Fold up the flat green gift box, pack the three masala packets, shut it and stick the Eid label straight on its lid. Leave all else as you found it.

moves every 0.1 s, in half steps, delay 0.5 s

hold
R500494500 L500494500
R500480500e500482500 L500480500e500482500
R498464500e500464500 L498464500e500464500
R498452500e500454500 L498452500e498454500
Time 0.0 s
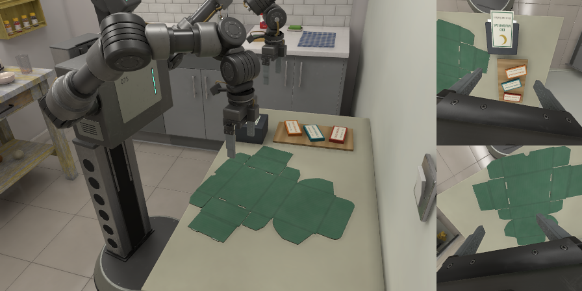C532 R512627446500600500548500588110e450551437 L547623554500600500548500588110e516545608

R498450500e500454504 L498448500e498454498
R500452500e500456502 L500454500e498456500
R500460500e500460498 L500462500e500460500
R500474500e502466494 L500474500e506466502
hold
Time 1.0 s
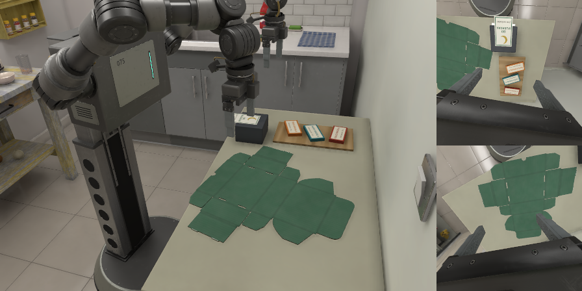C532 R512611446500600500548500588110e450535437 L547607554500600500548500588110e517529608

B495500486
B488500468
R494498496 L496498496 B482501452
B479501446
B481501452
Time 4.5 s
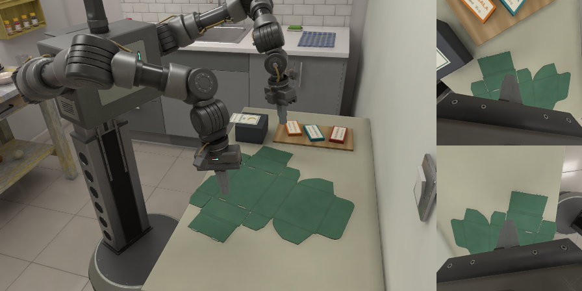C532 R502653425514599491401515503000e433562428 L553652511514599491538486409000e534559573

R523554489480422503500e514546507 L517558471511572484500e505552474
R512532495486452501500 L511534482506546490500e505540488
R502510500494482500500 L504510494
L500498502500502498500
hold
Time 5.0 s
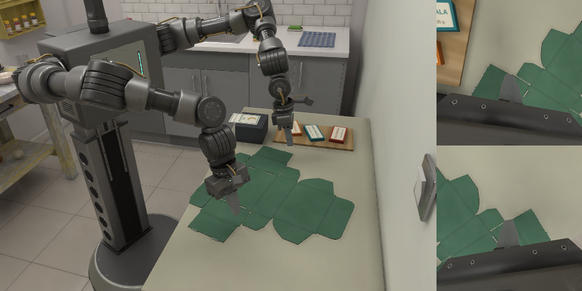C532 R508669422520597487429505429000e438576429 L559669502520597487465495406000e536572565

R500500498
hold
R500518500 L500518500
R498548500 L498548500
R494556502e502548496 L494556502
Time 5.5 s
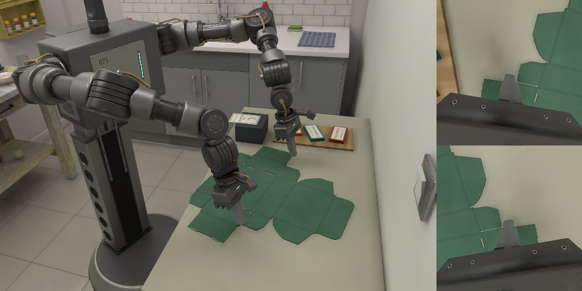C532 R510673421522597486447500415000e439579429 L560673500522597486447500415000e537577563

R488532507e493528488 L488532505
R484506509500498500500e487504483 L475506511500498500500
R480500509500494500500e487496483 L461496518500494500500
R478500507500490500500e487494483 L453498520500490500500
R482500503500490500500e485492483 L453500518500490500500
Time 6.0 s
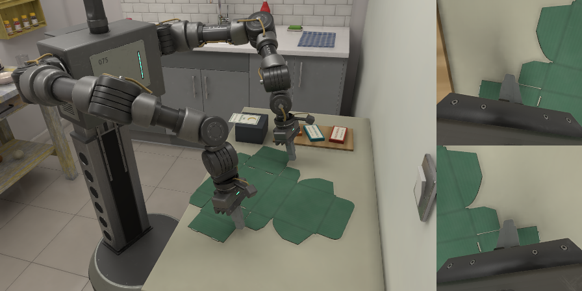C532 R510681421522597486446500416000e440585429 L560681500522597486447500415000e537583562

R486500501500490500500e487494485 L455502518500490500500
R486500503500488500500 L455500518500490500500
R484500505500488500500 L453500518500490500500
R482500503500490502500 L453500518500490500500
R484500503502490502500 L453498518500490502500
